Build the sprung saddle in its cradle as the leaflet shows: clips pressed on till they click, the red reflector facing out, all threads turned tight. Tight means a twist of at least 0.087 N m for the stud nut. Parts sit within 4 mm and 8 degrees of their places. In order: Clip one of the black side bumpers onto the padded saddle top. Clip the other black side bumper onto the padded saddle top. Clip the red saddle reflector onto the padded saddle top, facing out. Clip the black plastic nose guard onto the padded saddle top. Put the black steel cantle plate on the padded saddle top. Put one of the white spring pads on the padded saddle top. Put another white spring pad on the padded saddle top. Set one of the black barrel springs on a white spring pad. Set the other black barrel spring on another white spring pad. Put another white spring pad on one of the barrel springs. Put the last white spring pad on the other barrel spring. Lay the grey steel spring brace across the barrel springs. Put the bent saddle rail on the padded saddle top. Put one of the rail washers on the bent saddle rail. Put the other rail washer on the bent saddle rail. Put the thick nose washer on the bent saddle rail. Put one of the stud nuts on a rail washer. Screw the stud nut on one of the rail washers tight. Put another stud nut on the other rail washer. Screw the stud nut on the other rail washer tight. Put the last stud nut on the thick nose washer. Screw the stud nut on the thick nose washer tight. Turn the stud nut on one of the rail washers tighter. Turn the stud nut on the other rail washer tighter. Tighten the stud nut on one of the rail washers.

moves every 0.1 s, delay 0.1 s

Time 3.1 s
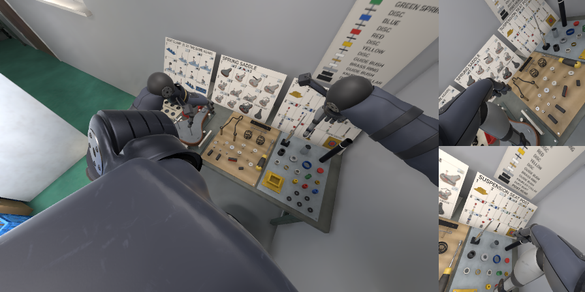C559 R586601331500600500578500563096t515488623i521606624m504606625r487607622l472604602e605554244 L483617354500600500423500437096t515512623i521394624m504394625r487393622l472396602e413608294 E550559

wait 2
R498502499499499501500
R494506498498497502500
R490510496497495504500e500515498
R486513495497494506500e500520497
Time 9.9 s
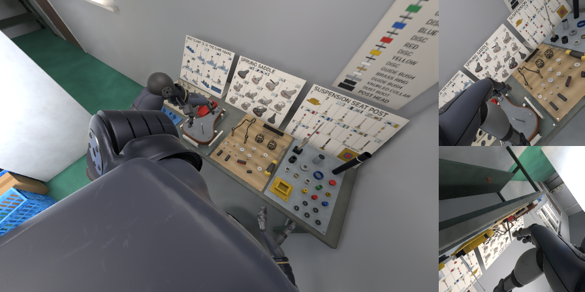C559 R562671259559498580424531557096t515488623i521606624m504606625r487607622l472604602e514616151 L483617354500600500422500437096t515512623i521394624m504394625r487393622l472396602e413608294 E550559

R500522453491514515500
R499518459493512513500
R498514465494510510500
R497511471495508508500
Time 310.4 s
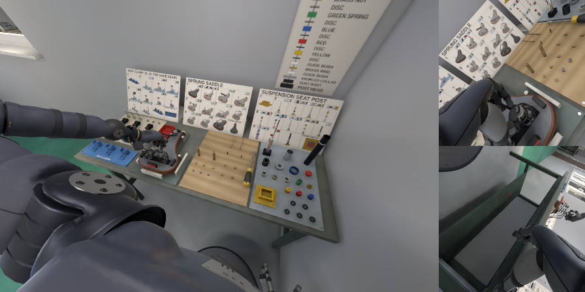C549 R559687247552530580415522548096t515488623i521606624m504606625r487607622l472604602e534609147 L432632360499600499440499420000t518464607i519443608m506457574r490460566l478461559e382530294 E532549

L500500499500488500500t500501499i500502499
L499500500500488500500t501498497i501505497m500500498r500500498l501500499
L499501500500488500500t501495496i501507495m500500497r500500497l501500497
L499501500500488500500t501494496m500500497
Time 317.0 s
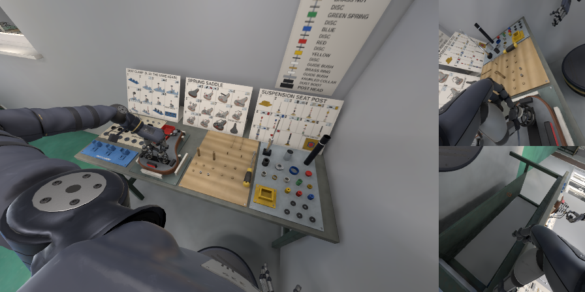C549 R559687247552530580415522547096t515488623i521606624m504606625r487607622l472604602e534609147 L433632359500600500401500513000t518464607i519444609m507455563r490457556l478458551e382550302 E532549

L501500499500524500500t501489493i503513491
L501501499500524500500t501487492i503515490
L501500498500524500500t501484490i504517488m500500501
L500500498500524500500t502481488i505519486r500501500l500501501
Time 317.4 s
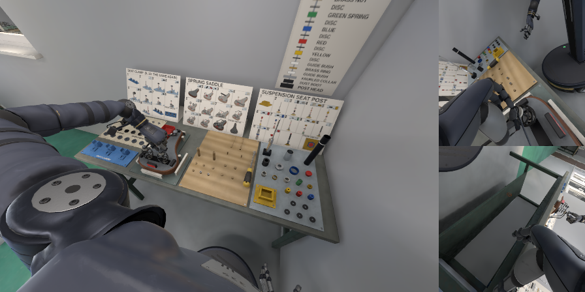C549 R559687247552530580415522547096t515488623i521606624m504606625r487607622l472604602e534609147 L433633359500600500410500543000t519464607i518444609m507454561r490456555l478457550e385552307 E532549

L500500498499524500500t502479486i504520484
L500500498499522501500t503477484i506522482m500501501
L500500498500514501500t503476483i506523481l501500500
hold
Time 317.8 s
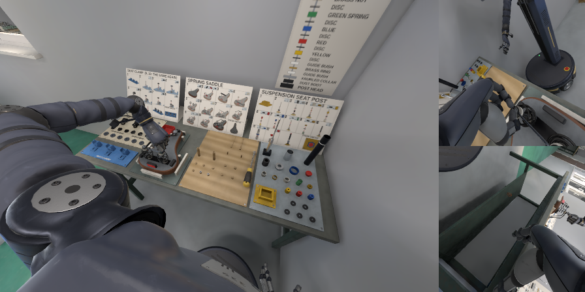C549 R559687247552530580415522547096t515488623i521606624m504606625r487607622l472604602e534609147 L433632359500600500432500573000t519464607i518444609m507455562r490457555l477458551e389556314 E532549

hold
hold
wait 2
L500500499500500500500
hold
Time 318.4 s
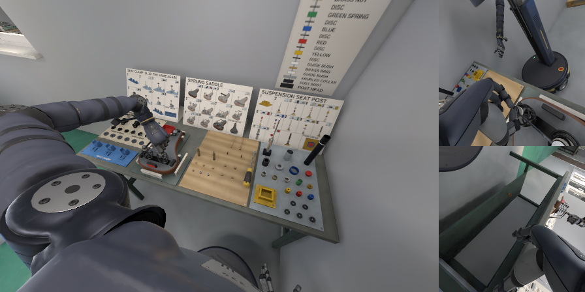C549 R559687247552530580415522547096t515488623i521606624m504606625r487607622l472604602e534609147 L433632359500600500434500575000t519464607i518444609m507455563r490457555l478458551e390556314 E532549

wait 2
Lt502479486i505520484
Lt501490495i502510494
Lt500501500i500499500
Lt500502500i500498500
Lt500504500i499496500
Lt500505500i499495500
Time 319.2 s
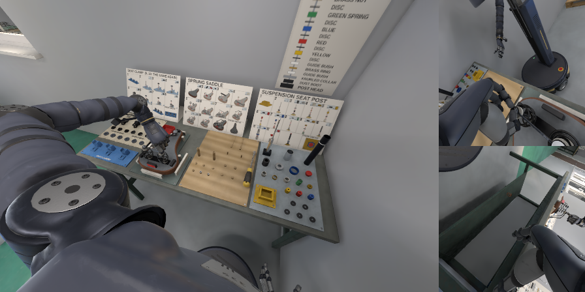C549 R559687247552530580415522548096t515488623i521606624m504606625r487607622l472604602e534609147 L433632359500600500434500575001t518465607i518443609m507455563r490457555l478458551e390556314 E532549

Lt500502500i500495500m500501505r500500503l500501501
Li500498499m500502507r500501503l501502505
L500499501500499500500t499499499m500501509r500502507l500502504
L500499500500487500500t499499499r500501504l501502506
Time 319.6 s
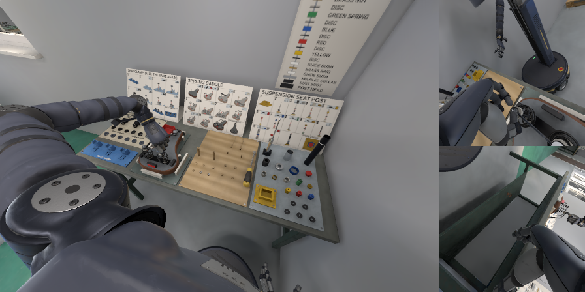C549 R559687247552530580415522548096t515488623i521606624m504606625r487607622l472604602e534609147 L433632359500600500433500575006t518468607i518438609m507456567r490457557l478459552e389556314 E532549

L500500500500471500500m500499504r500503504
L500500500500462500500r500502503l501500504
L499500500500459500500m499500502r500501503l500500502
L499500501501458500500r500500502
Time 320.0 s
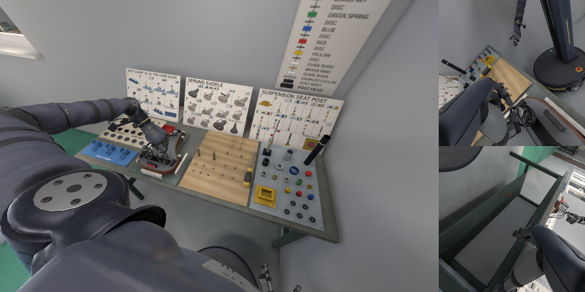C549 R559687247552530580415522548096t515488623i521606624m504606625r487607622l472604602e535609147 L433632359499600499408500540005t518468606i518439608m507456573r490461563l479461558e384551306 E532549

L499500501501458500500l500500501
L500499500501458499500r500499502
L499500500501461499500t500498501i500503500
L499500500500474499500t500495500i500505500
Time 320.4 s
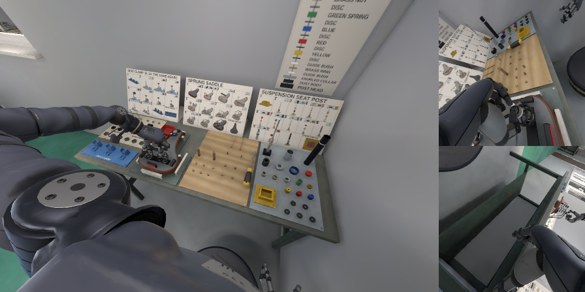C549 R559687247552530580415522548096t515488623i521606624m504606625r487607622l472604602e534609147 L433632359500600500402500480004t517467606i518439608m506457574r490460566l479461560e379544295 E532549

L500500500500489500500i501505500
Li501506500
Li501506499
Lt501496497i501507496m500500499r500500499l500500499
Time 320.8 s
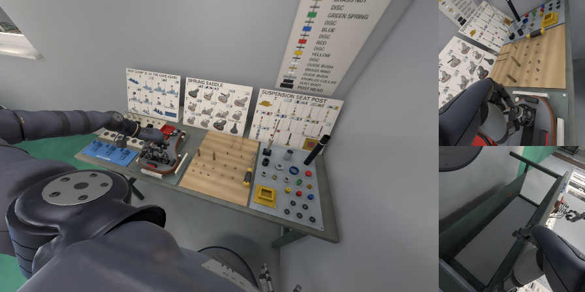C549 R559687247552530580415522548096t515488623i521606624m504606625r487607622l472604602e534609147 L433632359500600500407500464000t518464607i519443609m506457574r490459566l479461560e379543294 E532549

Lt502486491i503515489m500500497r500500497l500500497
Lt503478484i505521482l501500497
Lt503478484i505522482m500500497r500500497
Lt503476483i505524481m501500497r500500497l501499498
Lm501500497l500500498
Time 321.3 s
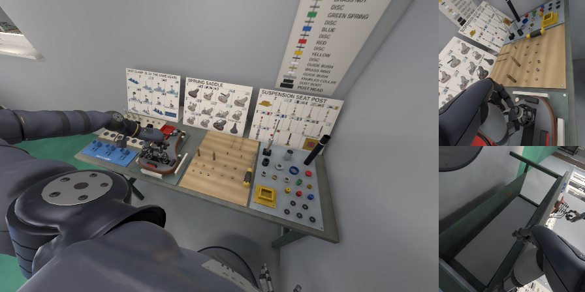C549 R559687247552530580415522548096t515488623i521606624m504606625r487607622l472604602e534609147 L433633359500600500407500464000t518464606i519444609m506457571r490460563l479461557e379543294 E532549

Lm500500497r500500497l500500498
Li505524480m500500497r500500497l500500498
hold
Lm500500497r499499497l500499498
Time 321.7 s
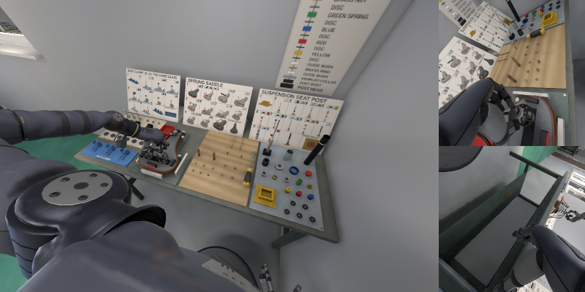C549 R559687247552530580415522548096t515488623i521606624m504606625r487607622l472604602e534609147 L433632360500600500407500464000t518464607i519444609m507457566r491460559l479460554e379543294 E532549

hold
hold
Lm500499498r500499498l500499498
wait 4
L500500499500510500500
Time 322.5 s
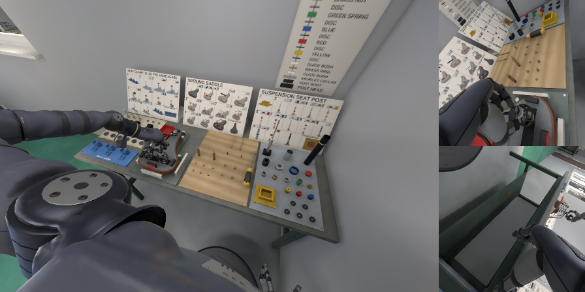C549 R559687247552530580415522548096t515488623i521606624m504606625r487607622l472604602e534609147 L433632360500600500407500464000t518464607i519444609m506456563r490458556l478459551e379543294 E532549

L500501499500519500500
L501501499500523500500
L501500499500524500500
L501500498500524500500
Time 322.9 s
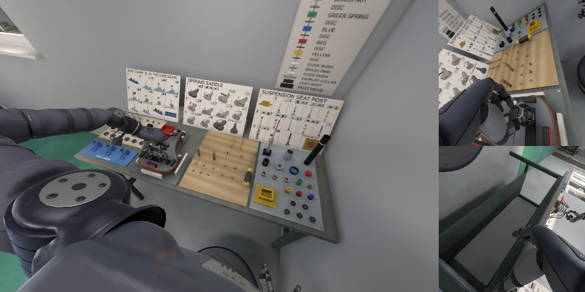C549 R559687247552530580415522547096t515488623i521606624m504606625r487607622l472604602e534609147 L433632359499600500401499489000t518464607i519444609m506456563r490458556l478459551e380547298 E532549

L501501498500524500500
L501501498500523500500
L501500498499523500500
L501500498499524500500
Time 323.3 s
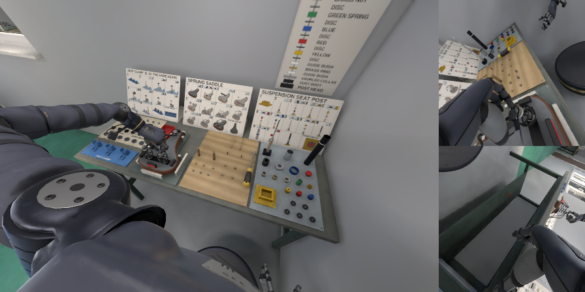C549 R559687247552530580415522547096t515488623i521606624m504606625r487607622l472604602e534609147 L433632359500600500403500523000t518464607i519444609m506456563r490458556l478459551e383550305 E532549

L501501498500524500500
L501501498500524500500
L501500497500524500500
L501500497500524500500
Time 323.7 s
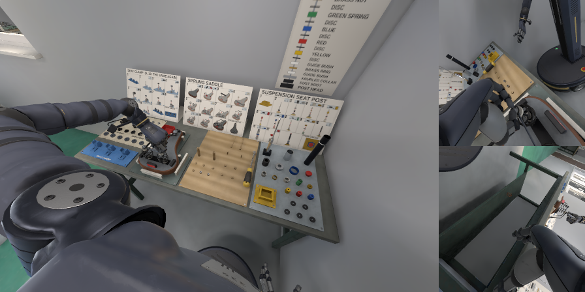C549 R559687247552530580415522547096t515488623i521606624m504606625r487607622l472604602e534609147 L433632359500600500417500555000t518464607i519444609m506456563r490458556l478459551e387554311 E532549

L500501497500522500500
L500500498500514500500
hold
hold
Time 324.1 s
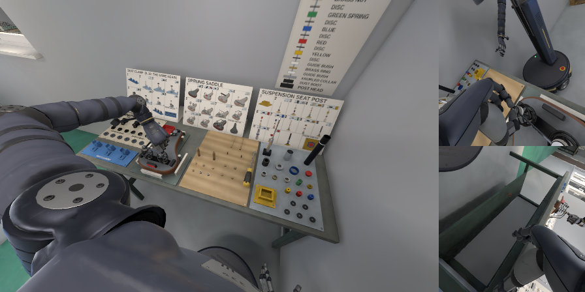C549 R559687247552530580415522547096t515488623i521606624m504606625r487607622l472604602e534609147 L433632359500600500433500574000t518464607i519444609m506456563r490458556l478459551e389556314 E532549

L500500499
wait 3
Lt503479486i505521484m500499500r500499500
Lt501491495i502510494
Lt500501500i500499500m500501500r500501500
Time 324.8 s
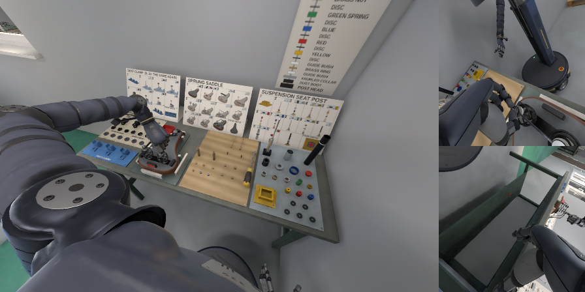C549 R559687247552530580415522547096t515488623i521606624m504606625r487607622l472604602e534609147 L433632359500600500433500574000t518464607i518444609m506455563r490458556l478459551e389556314 E532549

Lt500502500i500498500m500501500r500501500
Lt500503500i499496500
L500499500t500505500i499495500
Lt500502500i499495500m500500504r500501502l500501501
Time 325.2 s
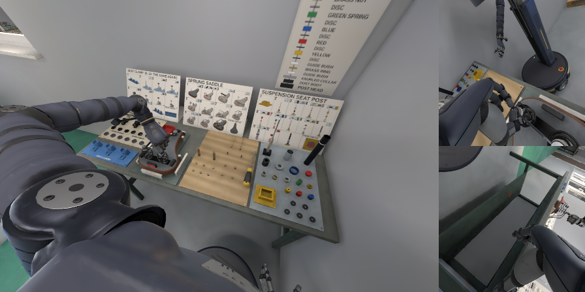C549 R559687247552530580415522548096t515488623i521606624m504606625r487607622l472604602e534609147 L433633359500600500433500574002t518466607i519441609m506456563r490459556l478459551e390556314 E532549

Li500498499m500500506r500501506l501502505
L500500501500498500500m500499507r500501505l500501504
L500500500500483500500m500500506l500501503
L500500500500463500500m500501505r500499504l500499503
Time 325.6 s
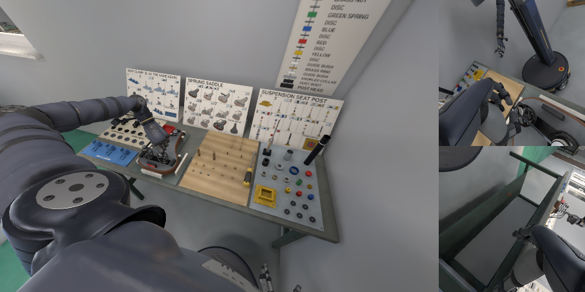C549 R559687247552530580415522548096t515488623i521606624m504606625r487607622l472604602e534609147 L433632359500600500430500572005t518468607i518439608m506456569r490460561l478460555e388555313 E532549

L500500499500450500500t499500500m500501504r500500504l500500503
L499499499500446500500r500500504
L499500500500446500500l500500502
L499500501501448499500t500498500i500503500l501501502
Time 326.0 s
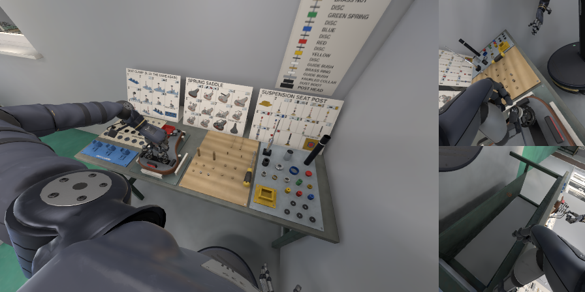C549 R559687247552530580415522548096t515488623i521606624m504606625r487607622l472604602e535609147 L433633359499600499402499518005t518468607i518439608m506457574r490460565l478460558e383549303 E532549

L499500501501464499500t500495500i500505500
L499499500501485499500i500505500
Li500506500
Li500501500
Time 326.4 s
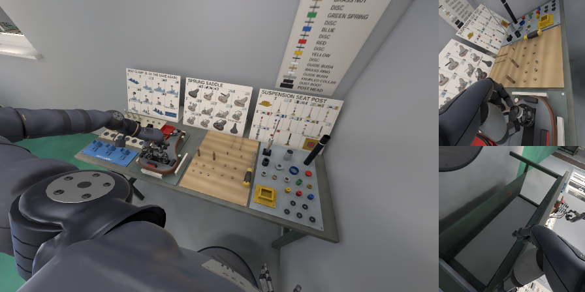C549 R559687247552530580415522548096t515488623i521606624m504606625r487607622l472604602e534609147 L432632360500600500406500467000t517464607i518443609m506457574r490460566l479461560e379542295 E532549

L500501500500500500500t501496496i502507495m500500499l500500499
Lt502486490i503515489m500500497r500500497l500500498
Lt503479484i505522483l501500497
Lt503478484m500500497
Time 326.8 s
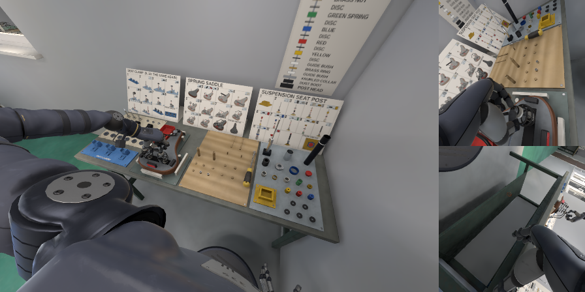C549 R559687247552530580415522548096t515488623i521606624m504606625r487607622l472604602e534609147 L432633360500600500406500467000t518464606i520443608m507457572r490460564l479461558e379542295 E532549

Lt503477483i505523482m500500497r500500497l501499497
Lm500500497
Li505524482m500500497r500500497l500500498
Lm500500497r500500497l500500498
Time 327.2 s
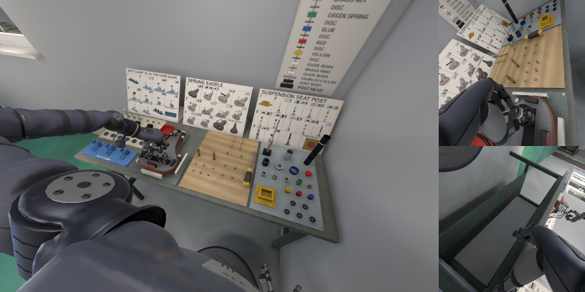C549 R559687247552530580415522548096t515488623i521606624m504606625r487607622l472604602e534609147 L433633359500600500406500467000t517464607i518443609m507457569r491460561l479460555e379542295 E532549

hold
Lm500500497r499499497l500499498
L500500499
hold
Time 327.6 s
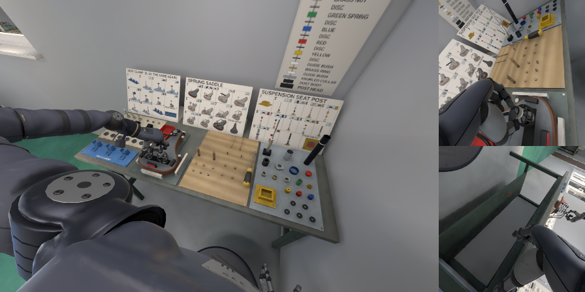C549 R559687247552530580415522548096t515488623i521606624m504606625r487607622l472604602e534609147 L433632359500600500406500467000t518464607i519444609m507456565r490459558l479460553e379542295 E532549

Lm500499498r500499499l500499499
hold
hold
Lm500499499r500499499
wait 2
L500501499500511500500
L501501499500522500500
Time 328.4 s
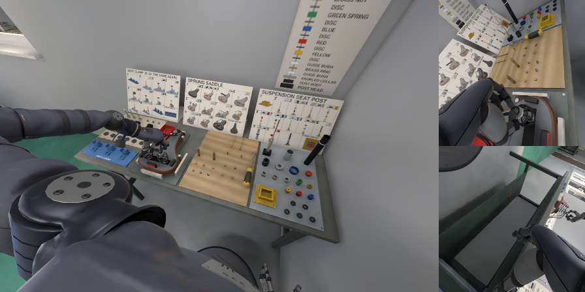C549 R559687247552530580415522548096t515488623i521606624m504606625r487607622l472604602e534609147 L433632359500600500406500467000t518464607i519444609m507455562r490458556l478459551e379542295 E532549

L501501499500526500500
L501501498500527500500
L501501498500527500500
L501501498499527500500
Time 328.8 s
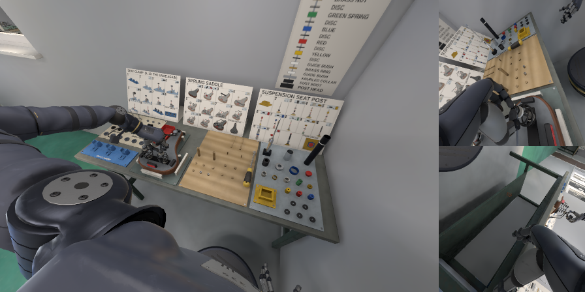C549 R559687247552530580415522547096t515488623i521606624m504606625r487607622l472604602e534609147 L433632359500600501400500506000t519464607i519444609m507455562r490458556l478459551e382548301 E532549

L501501498499527501500
L501501497500527501500
L501501497500527500500
L501501497500528500500
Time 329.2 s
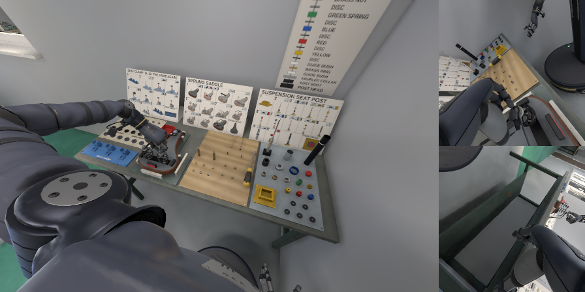C549 R559687247552530580415522547096t515488623i521606624m504606625r487607622l472604602e534609147 L433632359500600500410500543000t519464607i519444609m507455562r490458556l478459551e386552308 E532549

L500501497500528500500
L500501497499526500500
L500501498499516500500
L500501498500507500500
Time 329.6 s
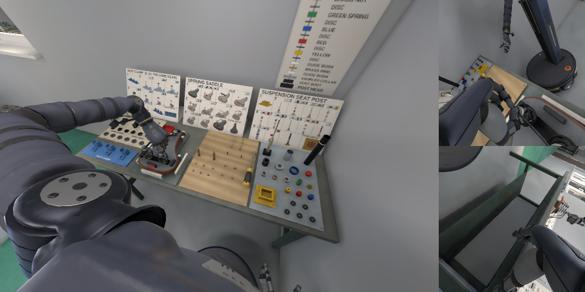C549 R559687247552530580415522547096t515488623i521606624m504606625r487607622l472604602e534609147 L433632359500600500429500570000t519464607i518444609m507455562r490458556l478459551e389555313 E532549

hold
hold
L500500500500500500500
hold
hold
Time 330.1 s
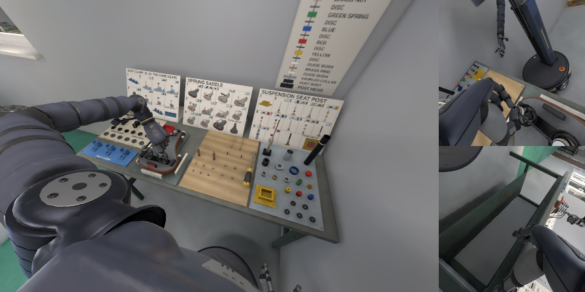C549 R559687247552530580415522548096t515488623i521606624m504606625r487607622l472604602e534609147 L433632359500600500433500574000t520464607i518444609m507455562r490458556l478459551e389556314 E532549

hold
L500500500500500500500t501476482i506523480r500499499
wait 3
Lt501477484i506522481
Lt500488493i503512492
Lt500501500i500501500
Lt500502500i500498500
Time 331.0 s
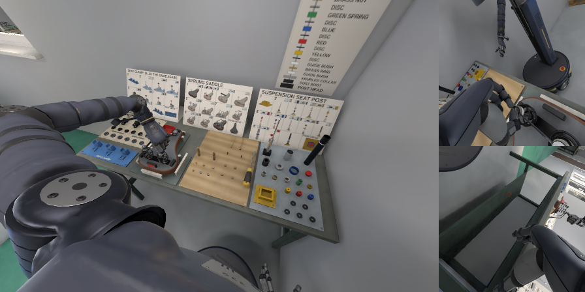C549 R559687247552530580415522548096t515488623i521606624m504606625r487607622l472604602e534609147 L433632359500600500432500574000t519465607i518444609m507455562r490457556l478459551e389556314 E532549

Lt500503500i500497500
Lt500504500i499495500
Lt499502500i499495500m500501504r500502504l500501502
Li500497499m500502507r500501503l500502505
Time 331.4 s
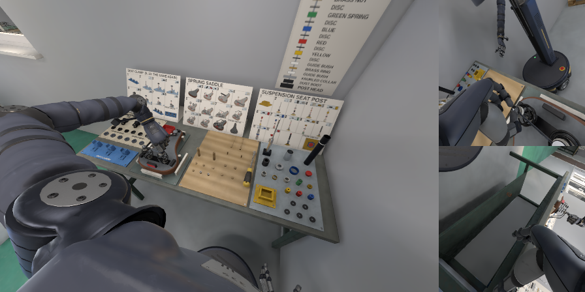C549 R559687247552530580415522548096t515488623i521606624m504606625r487607622l472604602e534609147 L433632359500600500433500574005t519468607i518441609m507455562r490457556l478459551e390556314 E532549

Lm500501508r500502507
L500500500500488500500t499499499i500500499m500501507r500500504
L500500499500469501500m500500505r500501503l501500502
L499500498500454501500r500500502
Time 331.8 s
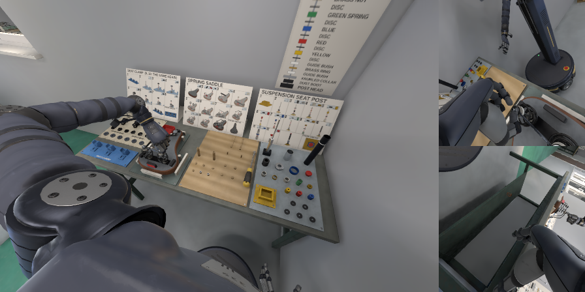C549 R559687247552530580415522547096t515488623i521606624m504606625r487607622l472604602e534609147 L433633359500600500419499558005t518467606i518439608m507457572r490459562l478461556e387554311 E532549

L498500499500448500500l500500502
L498499500500446499500m500500501r500500502l500500502
L499499501501446499500r500500502
L499500500501450499500
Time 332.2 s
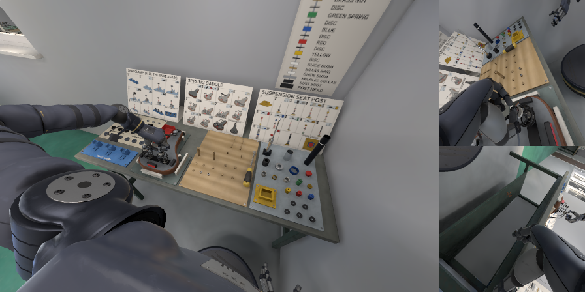C549 R559687247552530580415522548096t515488623i521606624m504606625r487607622l472604602e534609147 L433633359499600500401499485004t518467606i518439608m507457574r490459564l478461559e381544298 E532549

L499500500500457500500r500500502l501500501
L498500500500462500500
L499499500501471500500
L500499500501481500500e506481503
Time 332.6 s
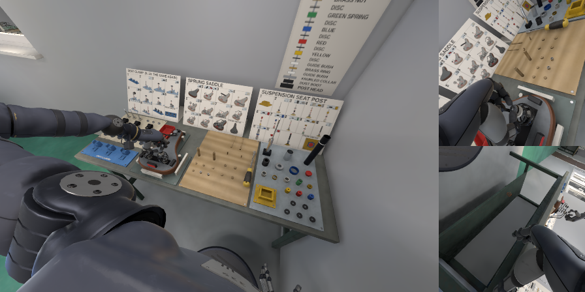C549 R559687247552530580415522548096t515488623i521606624m504606625r487607622l472604602e534609147 L432633359499600500424499435004t518467606i518439608m507457574r490459566l479461560e381533294 E532549

L501500500501487500500
L499500500500488500500
L499500499500489499500
L501499500500489499500
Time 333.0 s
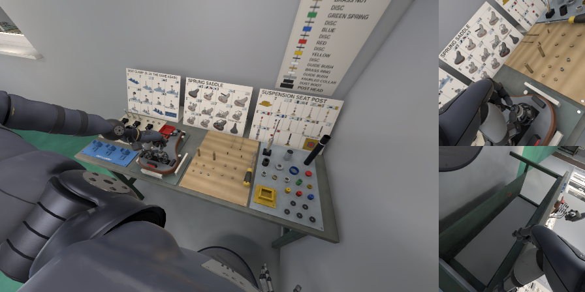C549 R559687247552530580415522548096t515488623i521606624m504606625r487607622l472604602e534609147 L432633359500600500438500422004t518467606i518439608m507457574r490459566l479461560e387524300 E532549

L502500500500489500500
L501501499500490500500e529479525
L500501499500490500500t499499500i500502500
L498501500500492500500t500496500i501505500
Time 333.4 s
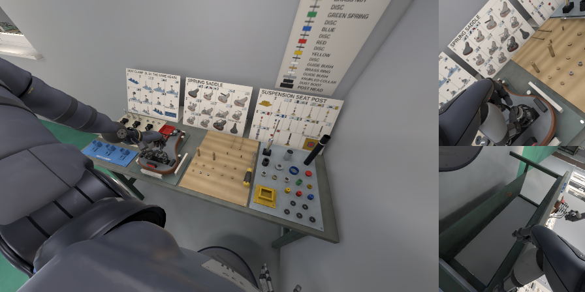C549 R559687247552530580415522548096t515488623i521606624m504606625r487607622l472604602e534609147 L432632359500600500449501414004t518467606i518439608m507457574r490459566l479461560e397515309 E532549

Li501505500
Li501505500
Lt500503500i501505500
Lt500496497i501506496m500500499r500500499l500500499
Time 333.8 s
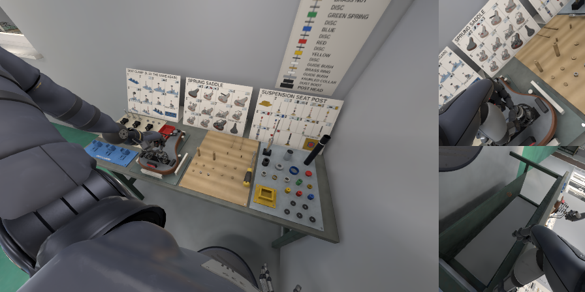C549 R559687247552530580415522548096t515488623i521606624m504606625r487607622l472604602e534609147 L432633360500600500453500412000t518465607i519443609m507457574r490459566l479461560e401513312 E532549

L500500499t502486491i503514490m500500497r500500497l500500497
Lt503477485i504520483
Li505521482m500500497r500500497
Lt504476484i506523482m500500497r499500497l501500498
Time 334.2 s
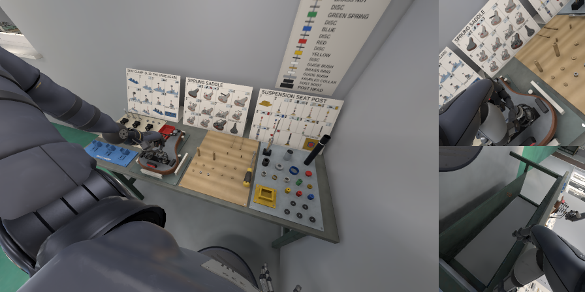C549 R559687247552530580415522547096t515488623i521606624m504606625r487607622l472604602e534609147 L432633359500600500453500412000t517465606i518443609m507457571r491459564l479461557e401513312 E532549

Lm500500497l501500498
Lm500500497r500500497l500500498
Li506524481m500500497r500500497l500500498
hold
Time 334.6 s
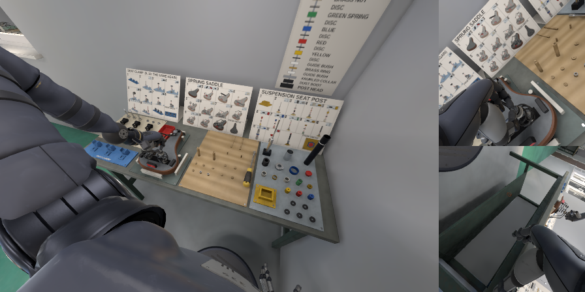C549 R559687247552530580415522547096t515488623i521606624m504606625r487607622l472604602e534609147 L432633359500600500453500412000t517464606i518443609m507457567r490460560l479460554e401512312 E532549

Lm500500497r500499497l500499498
hold
hold
Lm500499498r500499499l500499498
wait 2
Lm500499499r499499499
hold
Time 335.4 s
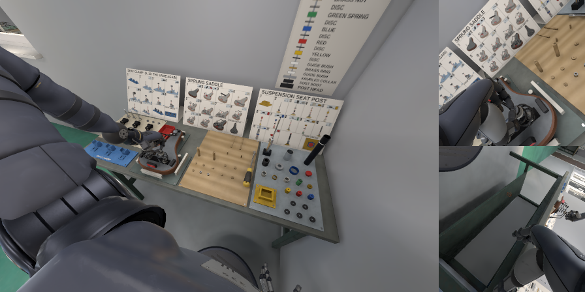C549 R559687247552530580415522548096t515488623i521606624m504606625r487607622l472604602e534609147 L432632359500600500453500412000t517464606i518443609m507455562r490458556l478459551e401512312 E532549

hold
L500500499500504500500
L500500499500508500500
L500500499500509500500t503478485i505522482l500499500
L499500499500509500500t502482488i504519485r500499499
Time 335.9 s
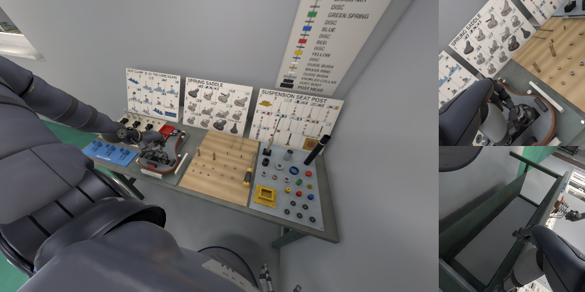C549 R559687247552530580415522547096t515488623i521606624m504606625r487607622l472604602e535609147 L432632359500600500446500416000t518464607i518443609m507455562r490457556l478458551e396515308 E532549

L499500499500510500500t502480486i505521483
L499500499500509501500t502478484i505523481e468533470
L500501499500509501500t502477483i506524480e475533475
L500501499500509500500i506524480
